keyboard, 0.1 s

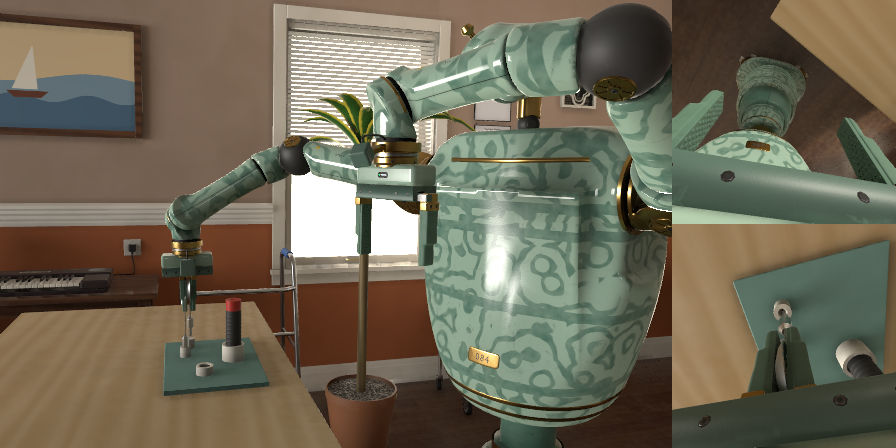R -332 322 1267, 2 100 2, 96 -3 27, 7. L 83 116 784, 0 100 0, -64 0 77, 110. Base. Camera 432, 0 10 99, 100 -2 0

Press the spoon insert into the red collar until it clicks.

R> d10 r18 s7 x7
